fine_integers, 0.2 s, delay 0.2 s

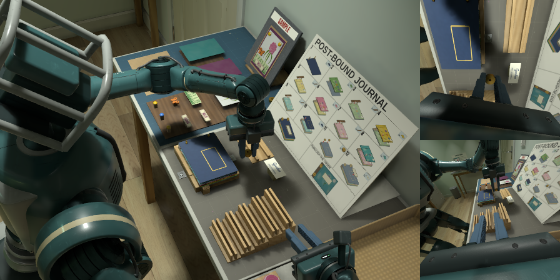R 448 -275 183, 1 95 -30, 100 1 4, 18. L 492 32 108, 1 1 -100, 98 -21 1, 19. Base. Camera 63 -718 1021, 28 65 -71, 92 -39 0
44794,-27462,18282,-14121,-14636,-10784,1826,49216,3160,10752,24407,19772,237,1937,0,0,0

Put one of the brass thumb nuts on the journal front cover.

44790,-27463,18245,-14128,-14638,-10779,1826,45805,8292,11671,16877,26544,123,0,-2,-3,0
